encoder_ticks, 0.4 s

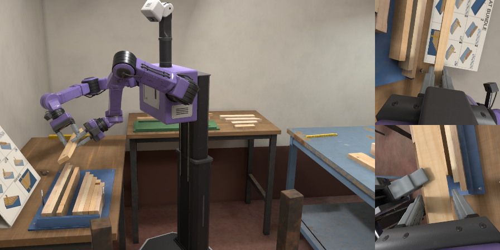R joints 77 31 96 79 86 95 -49, 509 -41 988, -31 50 -81, 81 -31 -50, 62. L joints 119 -1 43 119 12 89 15, 505 16 992, 88 2 -47, 47 -17 87, 17. Torso joints 815. Base. Camera 815 1661 1530, -45 -85 -27, -88 47 1
2929,2403,3142,2947,3029,3127,1493,62,3407,2037,2542,3400,2189,3059,2224,17,815,0,0,2048

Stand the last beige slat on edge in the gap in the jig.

2936,2528,3181,3035,3013,3134,1531,54,3412,2085,2540,3407,2228,3004,2187,9,815,0,0,2048
